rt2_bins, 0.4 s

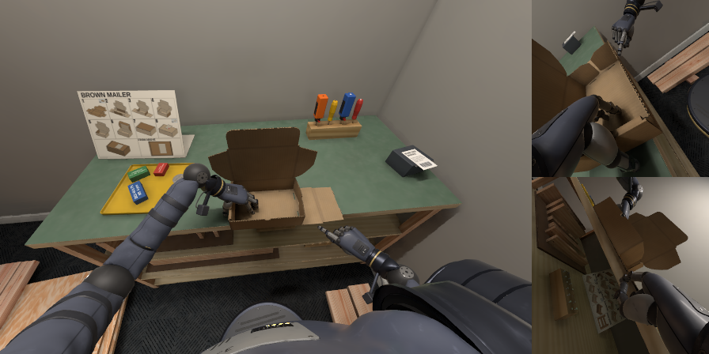R 332 -329 833, 69 2 -73, 56 62 54, 0, tips 33 78 94, 29 110 121, 5 40 64, -10 38 58, -22 37 54. L 474 2 898, 1 4 -100, 9 99 4, 89, tips 15 2 125, 21 -98 126, 5 -106 124, -13 -98 122, -28 -99 105. Base. Head -13 49. Camera 123 -17 1475, 64 -15 -75, -23 -97 0

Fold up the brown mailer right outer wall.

0 147 126 147 134 135 156 255 128 128 128 128 128 128 128 128 128 128 128 128 128 128 128 128 128 128 128 128 128 59 128 128 128 128 128 128 128 128 128 128 128 128 128 128 128 128 128 128 128 128
